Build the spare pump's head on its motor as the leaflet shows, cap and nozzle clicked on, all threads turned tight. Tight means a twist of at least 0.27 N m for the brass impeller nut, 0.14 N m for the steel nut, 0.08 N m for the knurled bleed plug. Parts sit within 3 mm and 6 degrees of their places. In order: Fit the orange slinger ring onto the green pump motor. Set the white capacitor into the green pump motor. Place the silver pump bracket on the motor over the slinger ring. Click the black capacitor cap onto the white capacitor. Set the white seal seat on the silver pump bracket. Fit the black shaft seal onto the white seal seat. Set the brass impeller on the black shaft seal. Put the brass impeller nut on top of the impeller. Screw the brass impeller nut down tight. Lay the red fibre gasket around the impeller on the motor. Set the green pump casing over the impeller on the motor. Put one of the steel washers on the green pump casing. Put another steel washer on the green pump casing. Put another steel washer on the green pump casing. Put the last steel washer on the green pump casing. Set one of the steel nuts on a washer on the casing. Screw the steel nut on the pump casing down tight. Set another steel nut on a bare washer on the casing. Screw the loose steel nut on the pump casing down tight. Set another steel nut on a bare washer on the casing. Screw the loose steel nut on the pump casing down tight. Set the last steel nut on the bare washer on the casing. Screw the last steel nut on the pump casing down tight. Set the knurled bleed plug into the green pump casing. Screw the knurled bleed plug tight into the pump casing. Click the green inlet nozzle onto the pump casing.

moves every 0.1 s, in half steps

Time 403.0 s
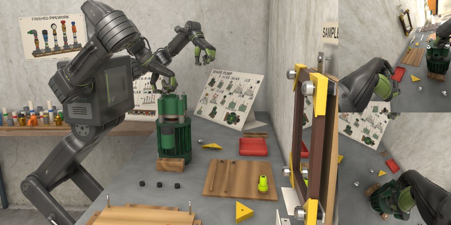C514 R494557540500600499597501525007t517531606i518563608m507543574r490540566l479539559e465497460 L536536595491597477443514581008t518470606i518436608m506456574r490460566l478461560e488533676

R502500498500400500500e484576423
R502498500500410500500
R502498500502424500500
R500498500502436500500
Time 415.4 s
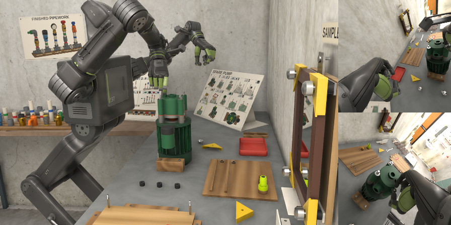C514 R493557540500600499506499400007t517531606i518563608m507544565r490542558l478541553e471483499 L536536595491597477443514581008t518470606i518436608m506456574r490460566l478461560e488533676

Rm500498507r500499505l501499504
Ri500499500m500500506r499499506l500499505
Rm500501505l501499504
Rr500499504
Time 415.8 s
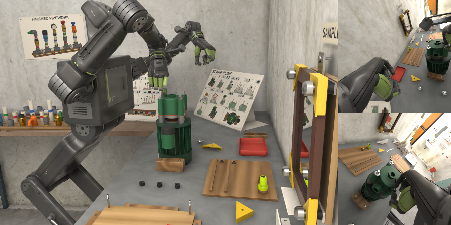C514 R493556540500600499506499400007t517532606i518563608m507543572r490541565l478539558e471483499 L536536595491597477443514581008t518470606i518436608m506456574r490460566l478461560e488533676

R500500498500470500500t500499501
R502500496500422500500m499500501
R502502494502390500500l500500501
R500500494502382500500
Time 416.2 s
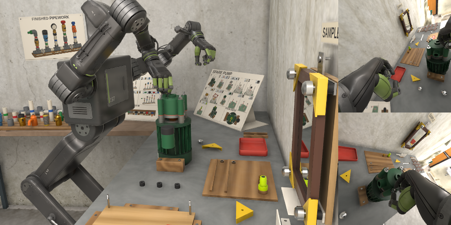C514 R494557540499600499561500421007t517531607i518563608m506544574r490541566l479539559e470484491 L536536595491597477443514581008t518470606i518436608m506456574r490460566l478461560e488533676

R500498496500380500500
R502498498500380500500e488534392
R502498500500382500500
R500498500500384500500
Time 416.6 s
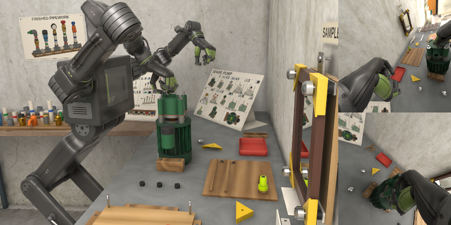C514 R494557540499600498600501496007t517531607i518563608m506544574r490541566l478539560e468491469 L536536595491597477443515581008t518470606i518436608m506456574r490460566l478461560e488533676

R500498498500390498500
R502498498502396498500e479580413
R502500500502404500500
R500500500500418500500
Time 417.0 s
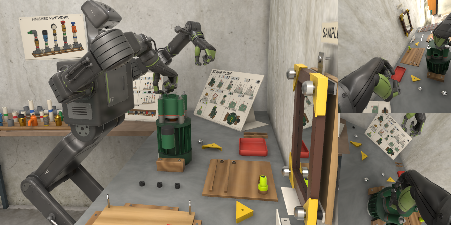C514 R495558540500600499576501565007t517531607i518563608m506544574r490541566l478539560e464508450 L536536595491597477443514581008t518470606i518436608m506456574r490460566l478461560e488533676

R500498500500432500500
R500498500500438500500
R500498500500440500500
R498498498500440500500
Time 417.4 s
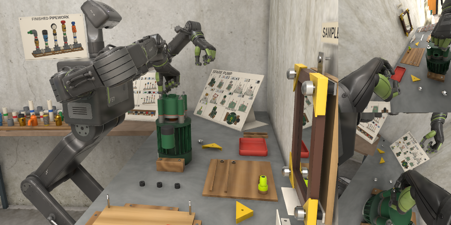C514 R495558540499600498539502592007t517531607i518563608m506544574r490541566l478539560e465518446 L536536595491597477443514581008t518470606i518436608m506456574r490460566l478461560e488533676

R498500498500440500500
R498500500500440500500e527534519
R498498500500436500500
R498500500500414500500
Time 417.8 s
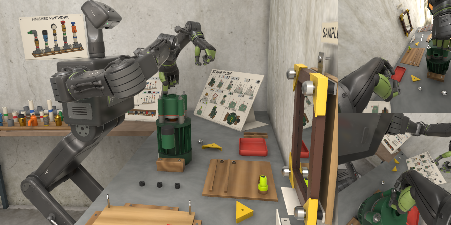C514 R494558541499600498492501600007t517531607i518563608m506543574r490541566l478539560e471527450 L536536595491597477443514581008t518470606i518436608m506456574r490460566l478461560e488533676

R498500502500392498500e558538565
R498500502500380498500
R496500502500380500500t500505500i501494500e557508595
R496500500500378500500e550490599
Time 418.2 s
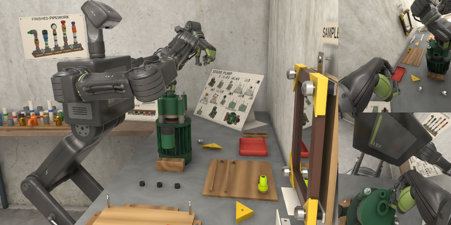C514 R494558541499600499425500566006t518531607i518562608m506543574r490540566l478539560e483533466 L537537595491597477443514581008t518470606i518436608m506456574r490460566l478461560e488533676

R494498498500388498500
R496498498498430498500t500499499i500499499
R498500498498484500500t500501498i501496497r500500499l500500499
R498498496500546500500t500504497i501493496m500500497r500500497l501500497e486496463
